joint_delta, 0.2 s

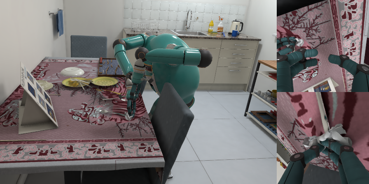R joints 124 -3 -104 74 -106 31 66, 367 340 19, 14 56 -82, -55 -64 -54, 0, tips 0 -5 145, 12 3 147, -12 2 148. L joints 139 121 -112 119 -86 81 84, 400 468 186, 16 5 -99, 49 86 12, 21, tips 0 20 129, 12 -18 130, -12 -18 130. Torso joints 398. Base. Camera 744 1532 690, -30 -87 -38, -95 31 6

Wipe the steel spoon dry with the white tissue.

R499500500499500499499500t500513494i500490496m500488494 L500500500500500500500501t500501501m500499500
